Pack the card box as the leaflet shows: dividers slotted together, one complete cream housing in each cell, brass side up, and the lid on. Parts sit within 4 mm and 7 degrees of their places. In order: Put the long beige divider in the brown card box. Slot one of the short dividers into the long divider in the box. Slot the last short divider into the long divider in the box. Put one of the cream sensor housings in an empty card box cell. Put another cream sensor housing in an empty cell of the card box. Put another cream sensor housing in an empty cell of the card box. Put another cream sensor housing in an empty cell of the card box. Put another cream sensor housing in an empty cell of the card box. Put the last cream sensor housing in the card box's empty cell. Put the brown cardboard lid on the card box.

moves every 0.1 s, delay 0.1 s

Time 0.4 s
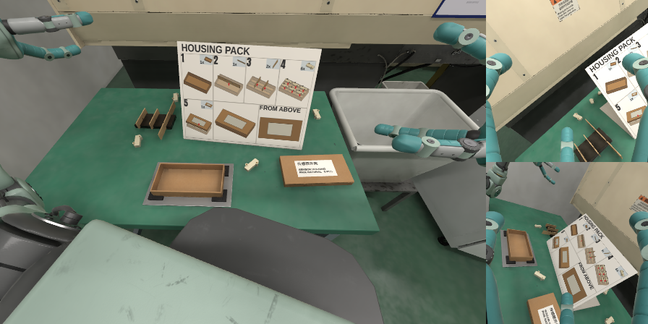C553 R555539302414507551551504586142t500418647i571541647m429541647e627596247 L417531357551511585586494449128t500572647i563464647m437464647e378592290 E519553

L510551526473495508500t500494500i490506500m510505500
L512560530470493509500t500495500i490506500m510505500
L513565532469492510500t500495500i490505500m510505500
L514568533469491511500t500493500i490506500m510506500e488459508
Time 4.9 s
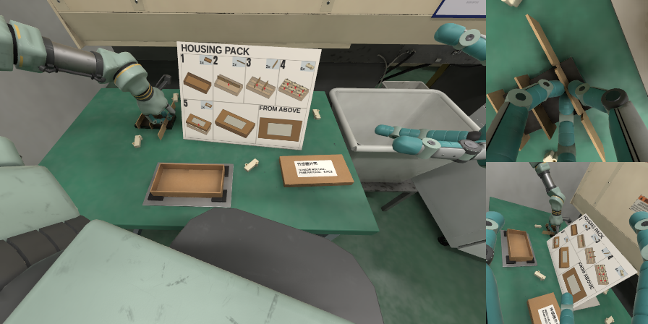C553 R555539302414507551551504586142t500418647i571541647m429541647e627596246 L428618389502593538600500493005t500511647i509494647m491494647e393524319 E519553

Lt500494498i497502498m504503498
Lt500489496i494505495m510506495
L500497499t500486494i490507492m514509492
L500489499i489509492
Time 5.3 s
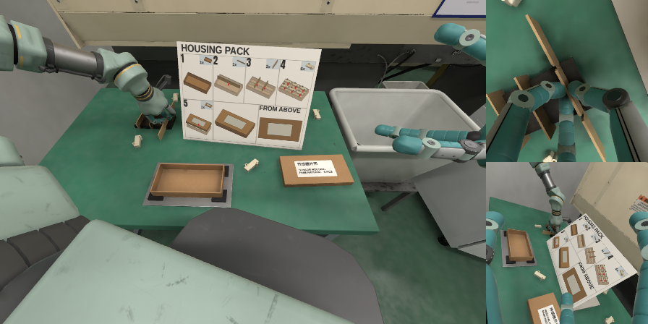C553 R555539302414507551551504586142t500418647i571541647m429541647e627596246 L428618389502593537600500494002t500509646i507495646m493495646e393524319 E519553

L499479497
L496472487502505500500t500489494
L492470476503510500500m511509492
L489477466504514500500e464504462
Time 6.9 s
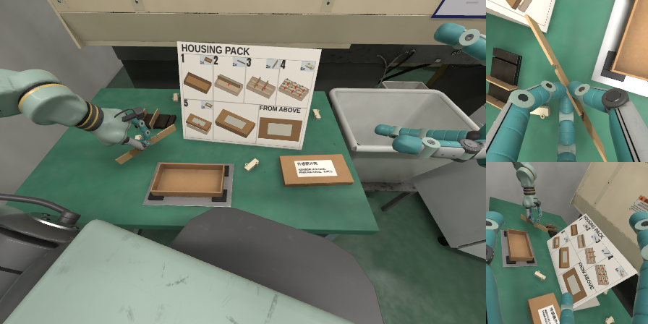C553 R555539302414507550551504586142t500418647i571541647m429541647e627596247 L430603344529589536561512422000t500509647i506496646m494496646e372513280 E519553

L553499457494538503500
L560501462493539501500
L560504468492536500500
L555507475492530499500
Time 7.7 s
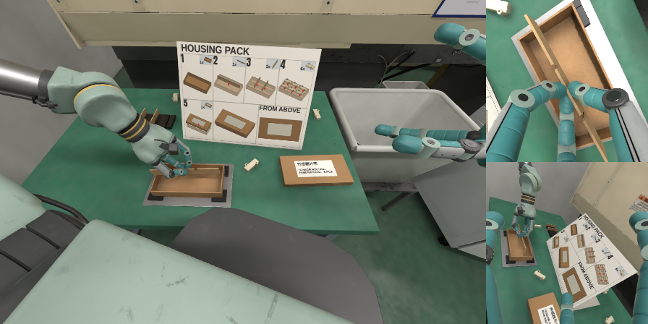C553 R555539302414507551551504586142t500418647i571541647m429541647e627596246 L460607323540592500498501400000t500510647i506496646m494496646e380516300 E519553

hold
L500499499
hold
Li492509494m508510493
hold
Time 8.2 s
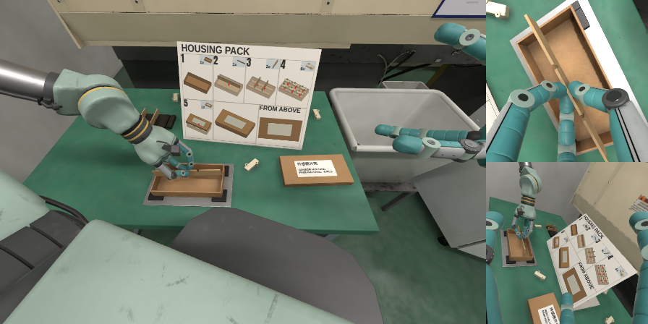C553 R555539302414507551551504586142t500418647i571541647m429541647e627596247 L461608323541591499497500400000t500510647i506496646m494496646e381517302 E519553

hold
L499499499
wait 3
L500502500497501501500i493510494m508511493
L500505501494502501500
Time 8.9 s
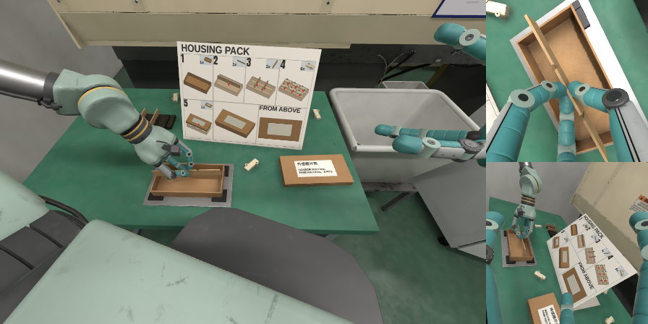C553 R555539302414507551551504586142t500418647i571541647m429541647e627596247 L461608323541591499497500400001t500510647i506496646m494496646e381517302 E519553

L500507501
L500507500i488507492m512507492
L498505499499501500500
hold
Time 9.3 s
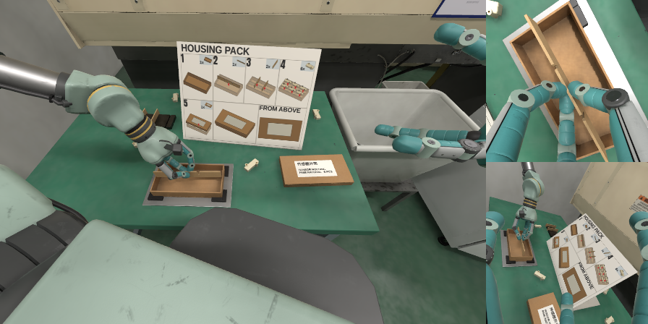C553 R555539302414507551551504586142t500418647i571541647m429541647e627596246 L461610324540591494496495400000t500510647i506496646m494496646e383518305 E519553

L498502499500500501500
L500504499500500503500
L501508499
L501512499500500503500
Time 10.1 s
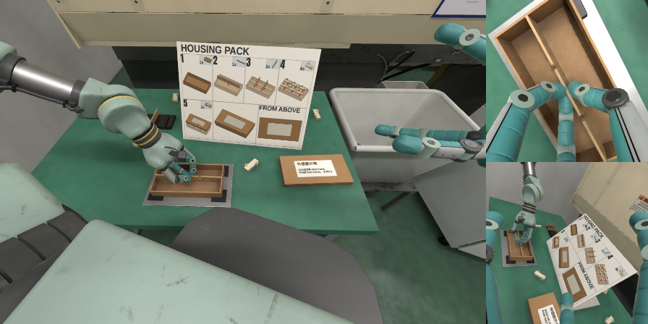C553 R555539302414507551551504586142t500418647i571541647m429541647e627596247 L460616324536593493496494400000t500509646i506495646m494495645e386518310 E519553

L500503499t500497498i497502498m503502498
Lt500501500i501500500m499500500
L500500499t500502500i502499500m498499500
Lt500503500i503499500m497499500
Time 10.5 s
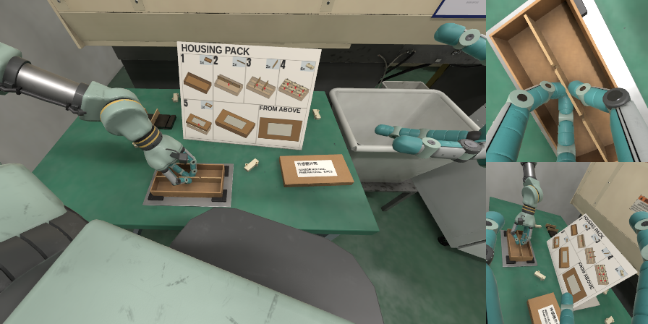C553 R555539302414507551551504586142t500418647i571541647m429541647e627596247 L461618324536593493496495400003t500511647i507495646m493494646e387519311 E519553

Lt500504500i504498500m497498500
Lm497498500
Li503499500m497499500
Li503499501
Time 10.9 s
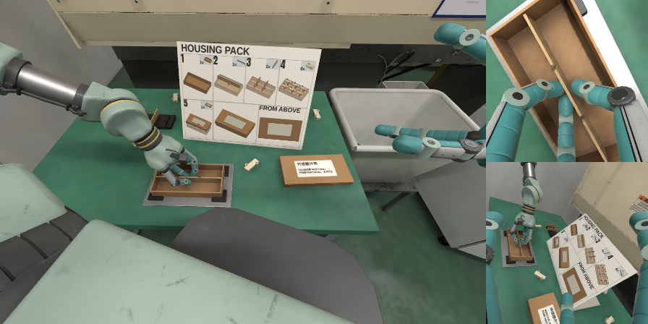C553 R555539302414507551551504586142t500418647i571541647m429541647e627596247 L461618324536593493496494400011t500515647i511493646m490493646e387519311 E519553

Lm498500501
Lm498500501
hold
Li501500500
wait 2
L499487501501499500500
L496475504502497499500t500501500i501500500m498499500
L490467514504490498500
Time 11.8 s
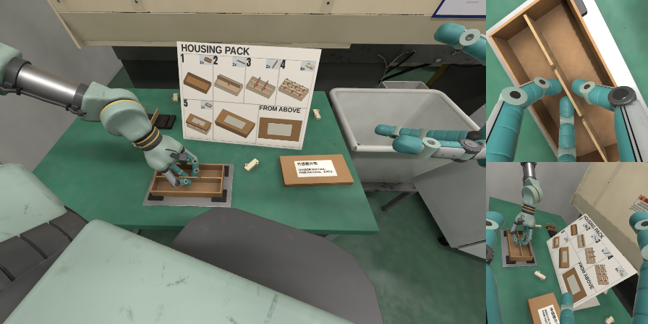C553 R555539302414507551551504586142t500418647i571541647m429541647e627596247 L460617324536593493496495400014t500515647i513492647m487493647e387519310 E519553

L482467525507482496500
L474470538508473495500
L468472547507468493500
L465476553504466493500
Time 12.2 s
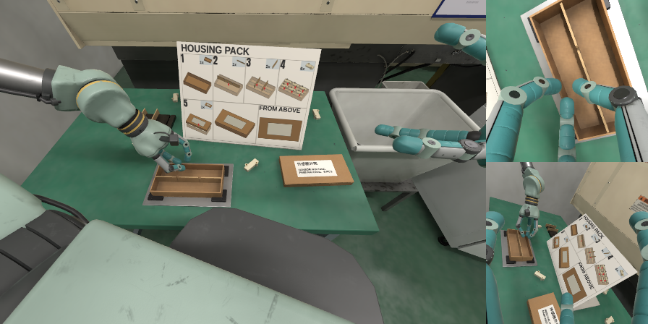C553 R555539302414507550551504586142t500418647i571541647m429541647e627596247 L456607332540591506513501401017t500516647i514492647m486492647e378518299 E519553

L464480556501465494500
L464484557497466495500
L464487557494466497500
L464492557490466499500
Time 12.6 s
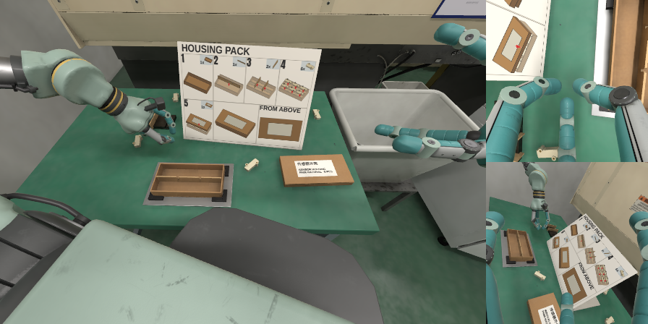C553 R555539302414507550551504586142t500418647i571541647m429541647e627596247 L444600351541588525551500414017t500516647i514492647m485492647e373521291 E519553

L464495557488466501500
L465500557485466504500
L466503557483467506500
L468507556480467510500
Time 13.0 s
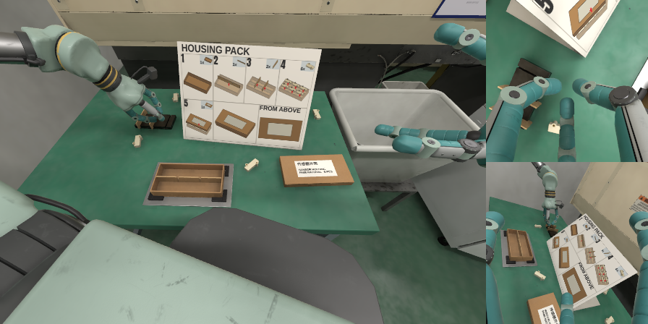C553 R555539302414507551551504586142t500418647i571541647m429541647e627596247 L431598371530592526580490441017t500516647i514492647m485492647e379519299 E519553

L470511555479468512500
L474515550481471514500
L478519543483475514500
L485518529488483511500
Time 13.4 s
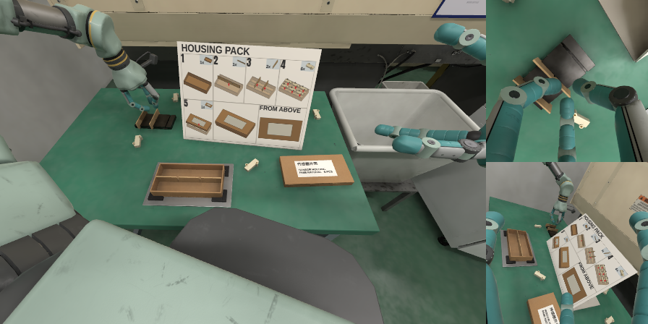C553 R555539302414507551551504586142t500418647i571541647m429541647e627596246 L420602389511599510597492477017t500516647i514492647m485492647e398516320 E519553

L492516516493490507500
L496509505
L498504500
hold
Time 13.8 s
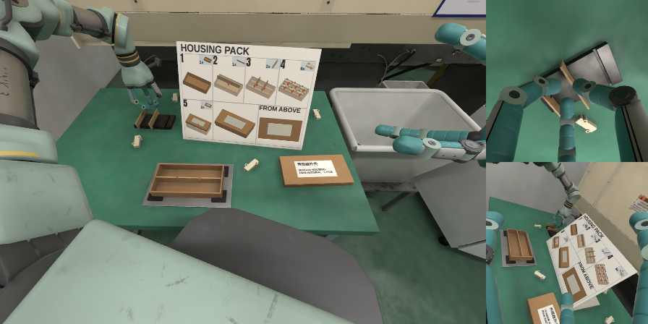C553 R555539301414507551551504586142t500418647i571541647m429541647e627596246 L415609396500600499600500493017t500516647i514492647m485492647e411523331 E519553

hold
hold
L500503499
L500508499
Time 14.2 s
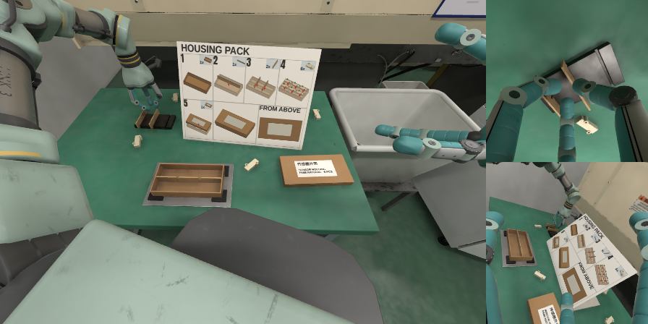C553 R555539301414507551551504586142t500418647i571541647m429541647e627596246 L415609397500600500600500493017t500516647i514492647m485492647e411523331 E519553

L500515498
L500518498
L500517498
L500513498t500495500i496502500m504502500
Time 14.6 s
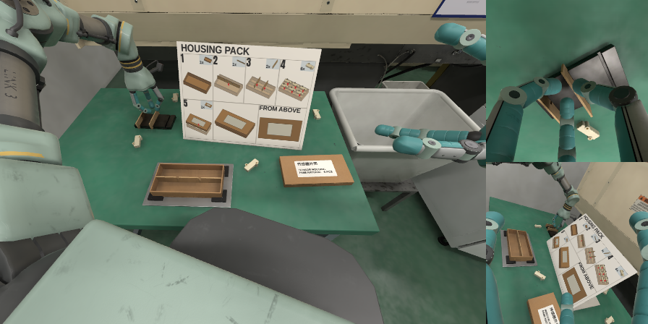C553 R555539301414507551551504586142t500418647i571541647m429541647e627596246 L415613397500600500600500493017t500516647i514492647m485492647e411525332 E519553

L501508499
L502504499t500495500i496502500m504503500
L502501499t500494500i495503500m505503500
Lt500499500m505503500
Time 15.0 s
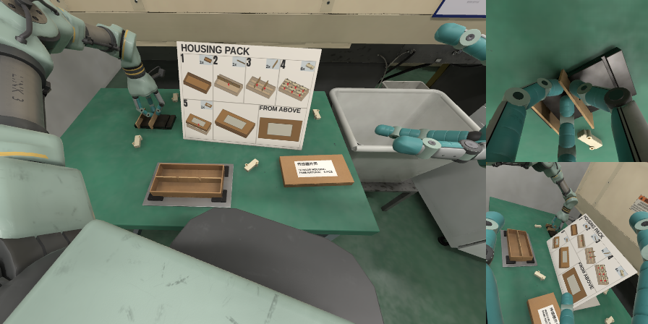C553 R555539301414507551551504586142t500418647i571541647m429541647e627596246 L415618397500600500600500493009t500512647i511494647m489493647e412528333 E519553

Li495503500m501500500
L500499498i494504499
Lt500493497i495503497m505504497
Lt500489495i491506493m511507493
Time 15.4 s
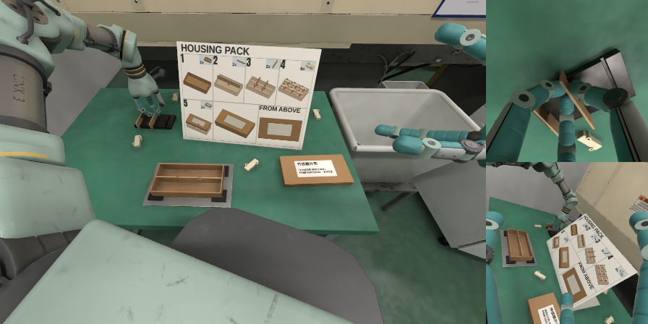C553 R555539301414507551551504586142t500418647i571541647m429541647e627596246 L416618397500600500600500493005t500512647i507495648m491494647e412528333 E519553

L500494498t500486493i488509490m515509491
L500484498
L502473493504499500500m512508492
L506464485510499499500t500488494
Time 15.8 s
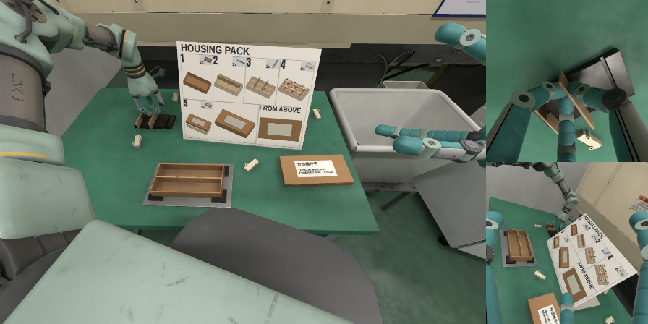C553 R555539301414507551551504586142t500418647i571541647m429541647e627596246 L416617396500600500600500493000t500509647i506495646m494495646e411527332 E519553

L512464474517499498500
L517469465521500496500
L520475459523500496500
L523480457521500495500
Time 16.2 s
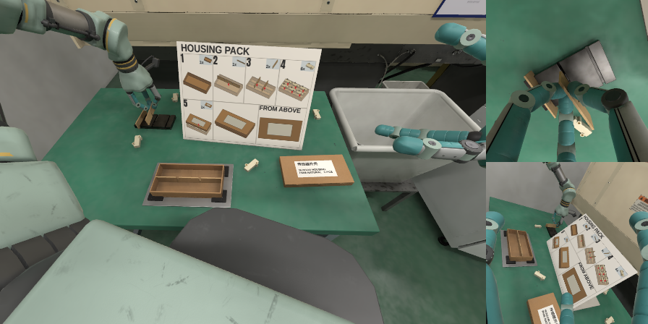C553 R555539301414507550551504586142t500418647i571541647m429541647e627596246 L418606391501599516600500494000t500509647i506495646m494495646e402513321 E519553

L524484456518500496500
L525486455515499496500e496469469
L525488452512499497500e493478471
L529489445508499497500e487489473
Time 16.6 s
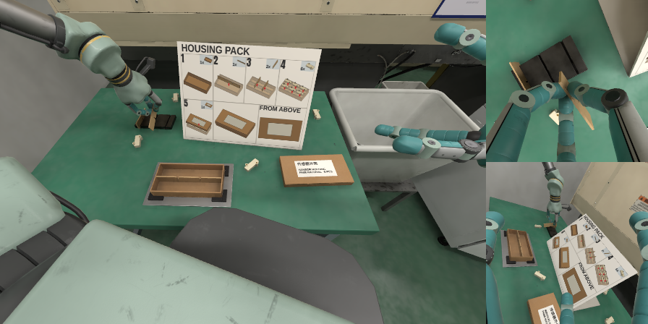C553 R555539302414507550551504586142t500418647i571541647m429541647e627596247 L426600378505592538600497494000t500509647i506495646m494495646e397500307 E519553

L533492439e489493479
L535496435496499499500i489510492
L536502434487499501500e512490502
L537509435476499503500e518496517
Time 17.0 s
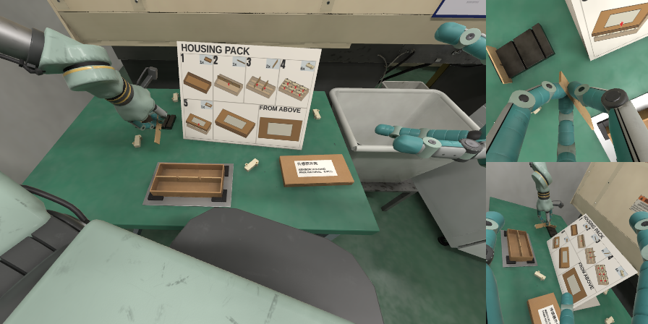C553 R555539302414507550551504586142t500418647i571541647m429541647e627596247 L436597359507590544600495494000t500509647i506495646m494495646e393496299 E519553

L536515437468499505500e524503530
L531520445465499505500e524514539
L525523455467500505500e524519541
L517521470476500503500
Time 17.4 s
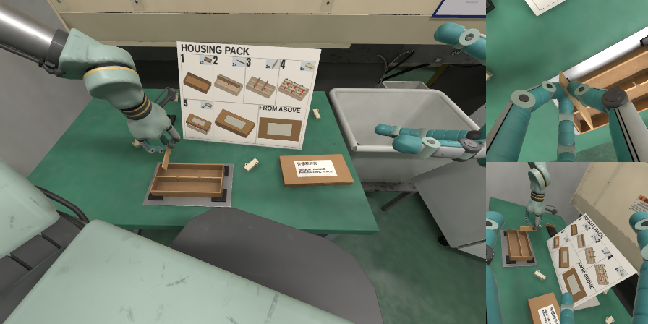C553 R555539302414507551551504586142t500418647i571541647m429541647e627596247 L448602337502599515600498497000t500509647i506495646m494495646e399495306 E519553

L510516483485500501500i490510493m511509493
L504509493
hold
hold
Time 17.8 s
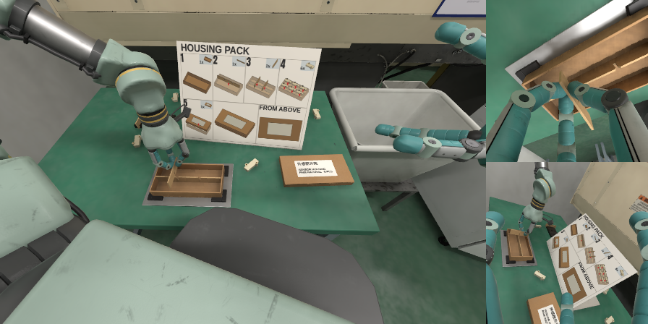C553 R555539302414507551551504586142t500418647i571541647m429541647e627596246 L452608329499600493600501497000t500509647i506496646m494495646e404500314 E519553

hold
hold
L499502500500499498500
L499505500500498496500t501487493i490510492
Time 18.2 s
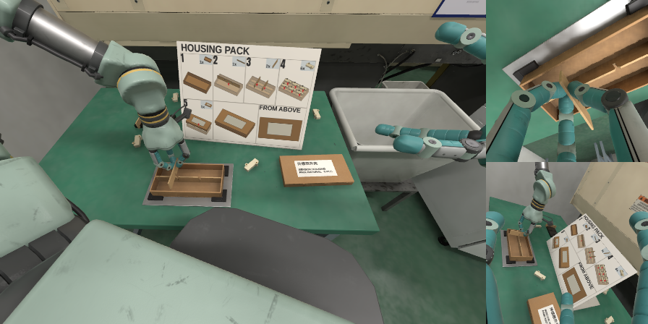C553 R555539302414507551551504586142t500418647i571541647m429541647e627596247 L452608329500600493600500497000t500509647i506496646m494495646e404501315 E519553

L499507500
L499507500
hold
L500502501
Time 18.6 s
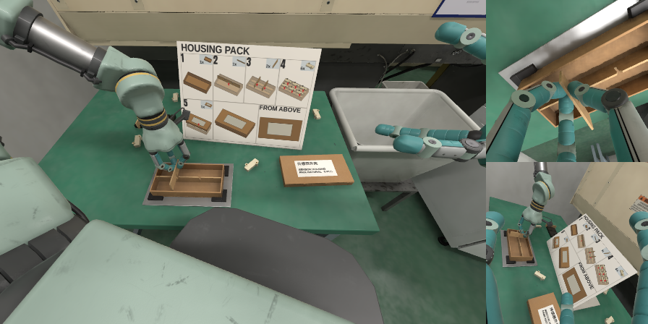C553 R555539302414507551551504586142t500418647i571541647m429541647e627596247 L452611329503600492600497499000t500509647i506496646m494495646e402503315 E519553

L500502500503500500500
L500503498506500500500
L499507496506500500500
L500510497505500500500
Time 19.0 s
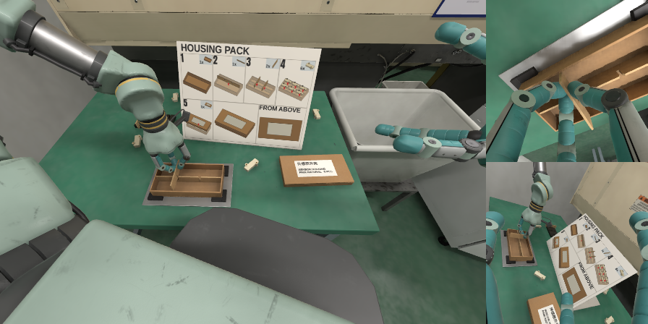C553 R555539302414507551551504586142t500418647i571541647m429541647e627596247 L452612329503600496600497499000t500509647i506496646m494495646e402504315 E519553

L500513497
L500512499t501487493m510508493
L500509499
Lt501490495i493508495m507506495
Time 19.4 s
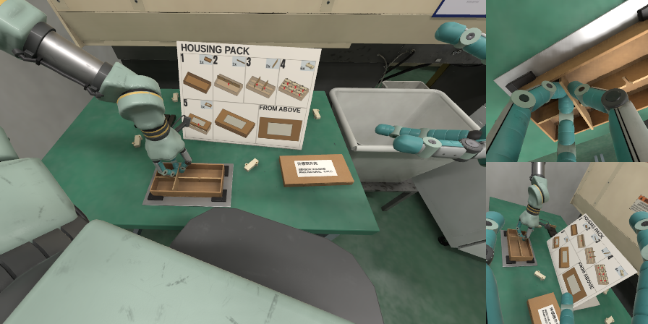C553 R555539302414507551551504586142t500418647i571541647m429541647e627596247 L452616329503600499600497499000t500509647i506496646m494495646e403505318 E519553

L500500499t500497498i498503498m503502498
L500498499t500501500i501500500m499500500
L499497499t500502500i502499500m498499500
Lt500503500i503498500m497498500
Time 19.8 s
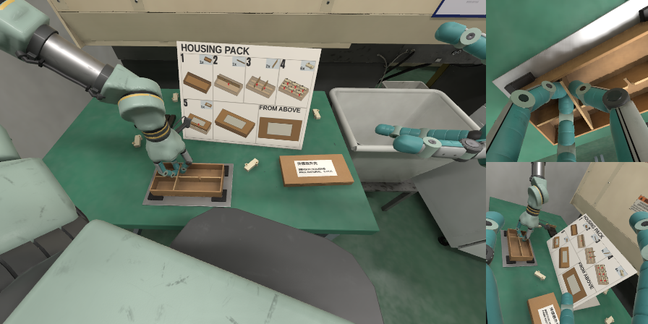C553 R555539302414507551551504586142t500418647i571541647m429541647e627596247 L452616329503600499600497499003t500511647i506495646m493495646e404506318 E519553

Lt500503500i504498500m497498500
L500499499t500503499i505498500
Lt500501500m498499500
Li505498501
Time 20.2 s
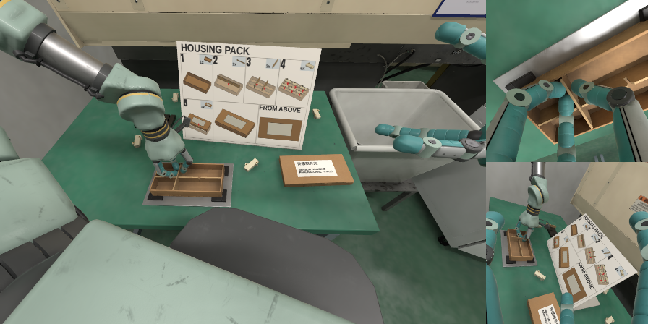C553 R555539302414507551551504586142t500418647i571541647m429541647e627596247 L452616329503600499600497499009t500515647i508494645m490493646e403506318 E519553

L499493501501500500500
L496481503504500499500i505498502
L488473513511500498500t500502499i508497502m496499500
L476473527521500498500
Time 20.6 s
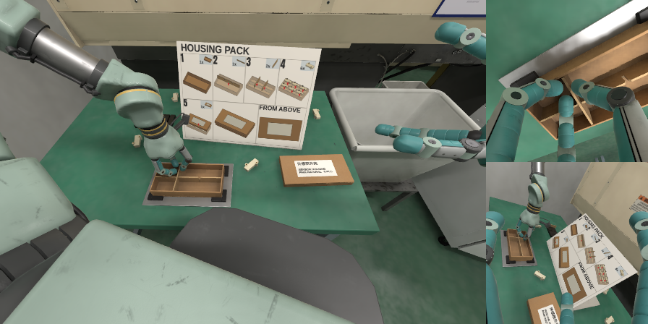C553 R555539302414507550551504586142t500418647i571541647m429541647e627596246 L452613330504600502600496499012t500514647i512492646m489493646e403505316 E519553

L465479543529501497500i502499500
L456485555532501497500t500501500i499501500m499500501
L452488564528501498500m499500501e460520469
L449491568521501499500e475515480
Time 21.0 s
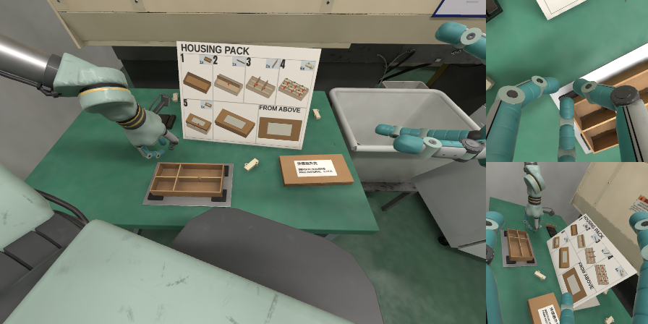C553 R555539302414507550551504586142t500418647i571541647m429541647e627596247 L440606346508594532600493497018t500516646i515491647m486492646e389504304 E519553

L448493569511501501500e493505495
L449495568502501503500e503505509
L453495565494501504500e512506522
L458496559488501504500e517511531
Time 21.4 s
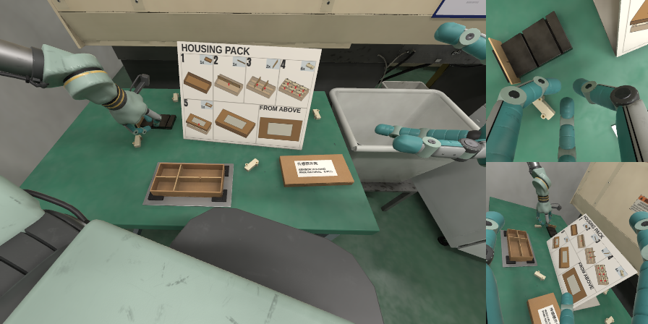C553 R555539302414507551551504586142t500418647i571541647m429541647e627596247 L423605369507590542600495495017t500517646i515492647m486492647e384508299 E519553

L463497553484501504500e522516539
L468498546481501503500e527520544
L474500539481501503500e534520547
L479502532482501502500e539522548
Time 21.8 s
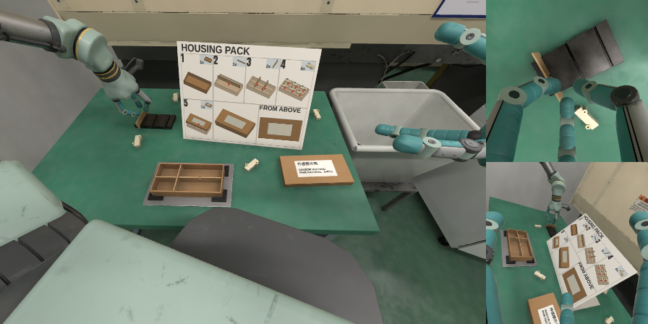C553 R555539302414507551551504586142t500418647i571541647m429541647e627596247 L410605387503597524600498495017t500517646i515492647m486492647e390513310 E519553

L482503529482501503500e544528547
L486505524485501502500e541533543
L491508517489501501500
L495509509494501501500
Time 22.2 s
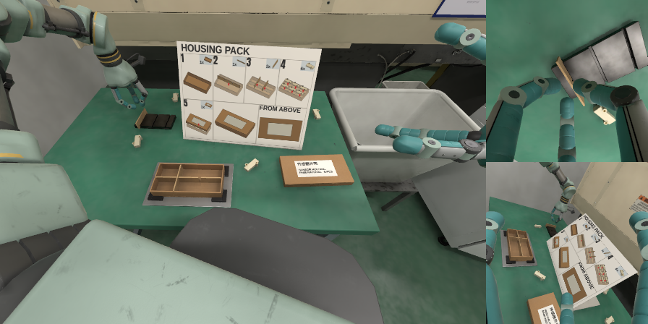C553 R555539302414507551551504586142t500418647i571541647m429541647e627596246 L404607396500600504600500494017t500517646i515492647m486492647e403521326 E519553

hold
hold
hold
hold
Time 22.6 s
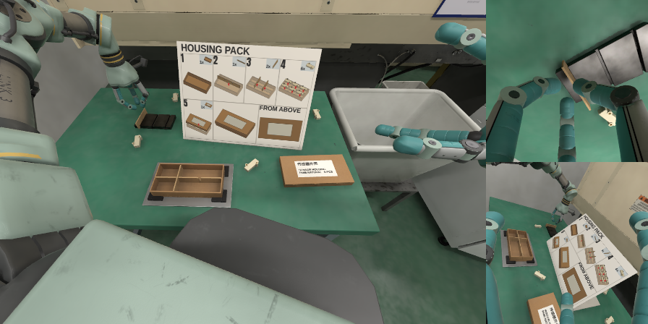C553 R555539301414507551551504586142t500418647i571541647m429541647e627596246 L403609397500600500600500494017t500517646i515492647m486492647e408527330 E519553

hold
hold
hold
L501498498
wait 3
L501503498
L501509497
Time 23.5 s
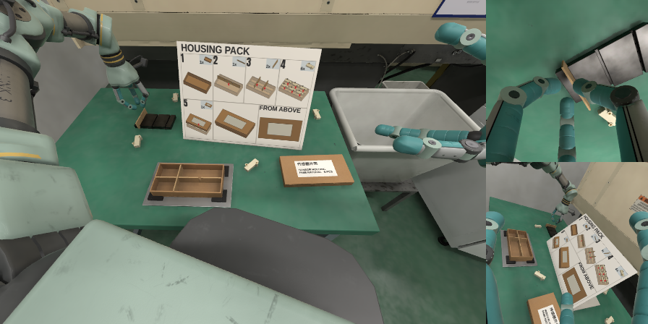C553 R555539301414507551551504586142t500418647i571541647m429541647e627596246 L403609397500600500600500494017t500517646i515492647m486492647e408526330 E519553

L501515497
L500518498
L500517498
L500514498t500497501i496502500m504502500
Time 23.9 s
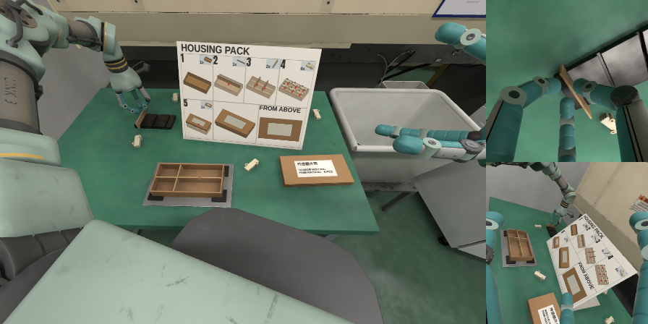C553 R555539301414507551551504586142t500418647i571541647m429541647e627596246 L403614397500600500600500493017t500517646i515492647m486492647e408529331 E519553

L501508498t500496500i495503500m505503500
L502504498t500495500
Lt500494500i495503500m505503500
Lt500495500i495503500m505503500
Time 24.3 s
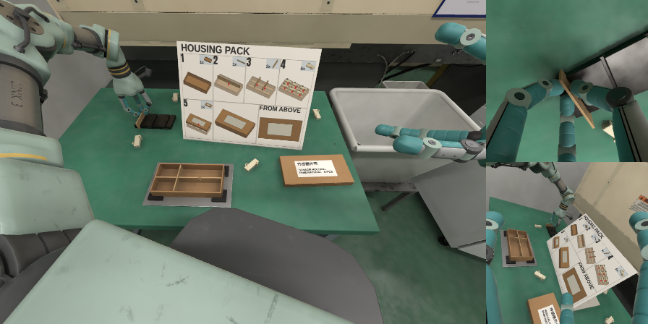C553 R555539301414507551551504586142t500418647i571541647m429541647e627596246 L403618397500600500600500494008t500512647i510494647m490494647e408531332 E519553

Lt500501500i495503500m501501500
Lt500498499i497502498m503502498
Lt500493496i493505495m507505495
Lt500488494i490507492m512507492
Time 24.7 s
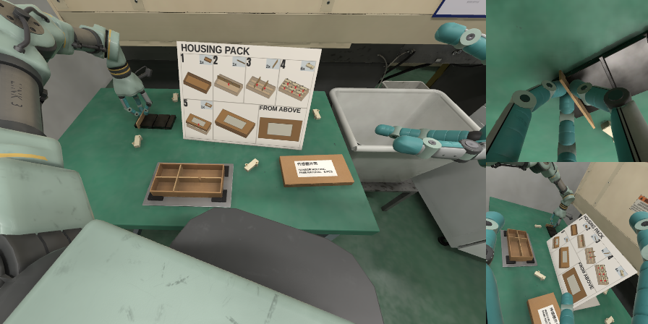C553 R555539301414507551551504586142t500418647i571541647m429541647e627596246 L403618397500600500600500494004t500512647i507495647m492495647e408531332 E519553

L500493499t500487494i486508491m514508491
L500483498i487508491
L504473494503500499500
L510467486508500498500
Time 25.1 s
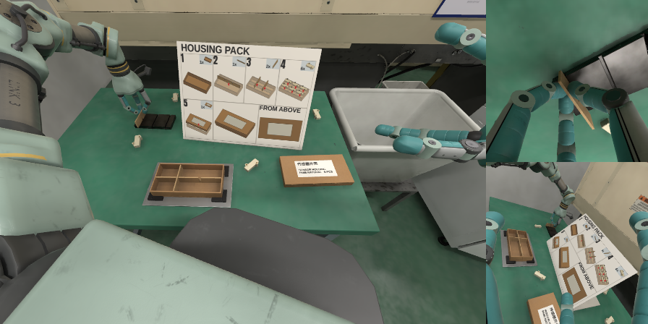C553 R555539301414507551551504586142t500418647i571541647m429541647e627596246 L403615397500600500600500494000t500509646i506495646m494495646e408530331 E519553

L517467478514499497500
L524471470518499497500
L530477465520499496500
L534481462520500496500
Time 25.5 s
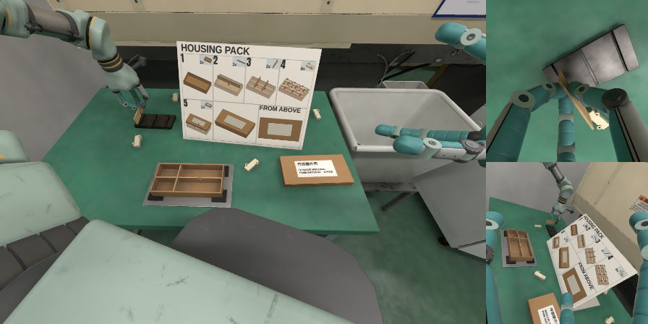C553 R555539301414507550551504586142t500418647i571541647m429541647e627596246 L409605391502599516600499494000t500509647i506495646m494495646e399517321 E519553

L537484460518500496500
L538485459517500496500
L541486456514499496500e507464475
L545488450511499496500e508470480
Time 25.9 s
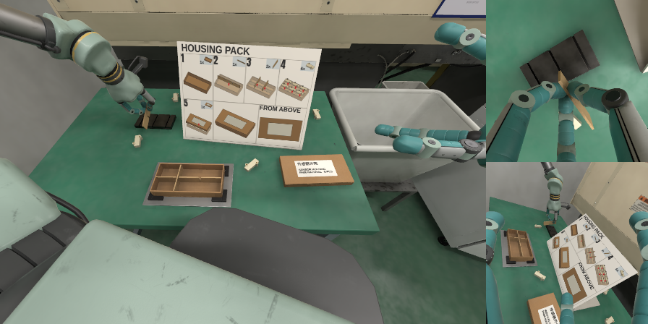C553 R555539302414507550551504586142t500418647i571541647m429541647e627596247 L421600379506593538600496494000t500509647i506495646m494495646e392505307 E519553

L550490445507499497500e503482485
L553493442502499498500e504490493
L554496443497499499500e512491504
L554501443490499501500e520495516
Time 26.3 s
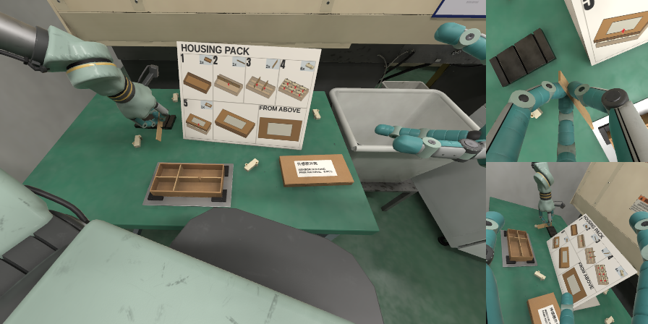C553 R555539302414507550551504586142t500418647i571541647m429541647e627596247 L437597362508589544600494494000t500509647i506495646m494495646e394497301 E519553

L555505444483499502500e525501527
L555511444476500504500e530510538
L553515446470500505500e532520546
L547519451468500505500e533528550
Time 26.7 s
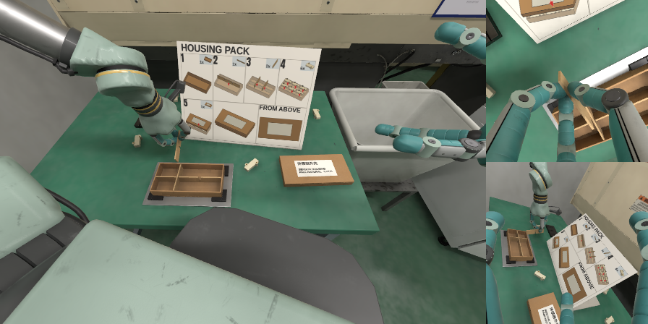C553 R555539302414507551551504586142t500418647i571541647m429541647e627596247 L456599343505596527600496496000t500509647i506495646m494495646e401496307 E519553

L539521460470500504500e532531546
L526519473478500502500e525524534
L514516485487500501500
L505509493
